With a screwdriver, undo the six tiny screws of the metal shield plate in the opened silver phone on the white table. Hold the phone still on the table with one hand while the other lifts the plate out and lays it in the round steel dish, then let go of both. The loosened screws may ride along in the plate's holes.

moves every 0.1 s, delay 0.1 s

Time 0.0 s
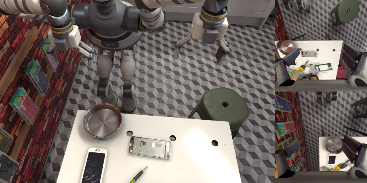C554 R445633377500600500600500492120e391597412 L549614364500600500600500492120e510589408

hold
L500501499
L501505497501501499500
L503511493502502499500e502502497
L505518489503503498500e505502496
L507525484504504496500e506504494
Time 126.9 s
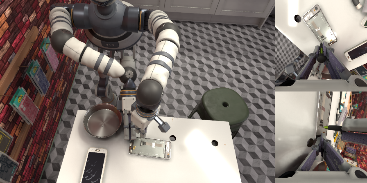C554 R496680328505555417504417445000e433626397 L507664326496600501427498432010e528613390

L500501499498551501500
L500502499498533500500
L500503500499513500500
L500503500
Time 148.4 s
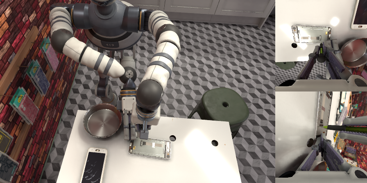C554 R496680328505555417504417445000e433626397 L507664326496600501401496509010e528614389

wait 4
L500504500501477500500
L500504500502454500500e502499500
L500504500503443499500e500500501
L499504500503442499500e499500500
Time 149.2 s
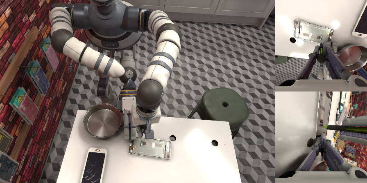C554 R496680328505555417504417445000e433626397 L507664326496600501402496479010e529613390

L499504500503442499500
L499504500503441499500
L499504500503441499500
L499504500503441499500
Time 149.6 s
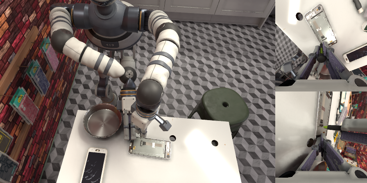C554 R496680328504555417504417445000e433626397 L507664326496600501449499414010e528612390

L499504500503441500500
L499504500503442500500
L499504499503442499500
L498504499503442499500
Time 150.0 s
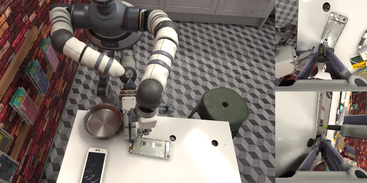C554 R496680328504555417504417445000e433626397 L507664326496600501528502404010e526611391

L499504499503441499500
L499504499502442499500
L499504499502441499500
L499504498502442499500
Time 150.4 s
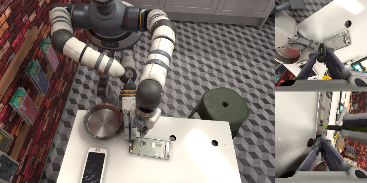C554 R496680328504555417503417445000e433626397 L507664326496600501589504455010e524610391

L499504498503442499500
L500504498503442499500
L500504498502441499500
L500504498502440499500e498499501
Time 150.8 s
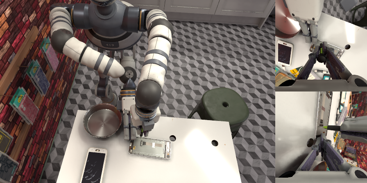C554 R496680328504555417503417445000e433626397 L506664326496600502594503534010e521609391

L500504498502441499500e499499501
L501504498502442499500
L501504498502441499500
L501504498502441499500
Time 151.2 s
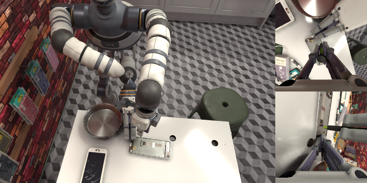C554 R496680328504555417503417445000e433626397 L506664326496600502539500592010e520609391

L501504499502442499500
L501504499502441498500
L501504499503441498500
L501504499503444499500
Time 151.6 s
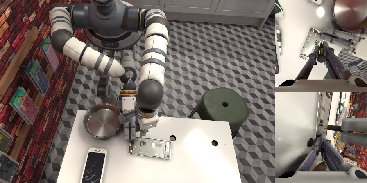C554 R496680328504555417503417445000e433626397 L507664326495600501459497591010e518608392

L501501499502463499500
L500499499501489499500
L500499499499520499500
L500499499498543500500
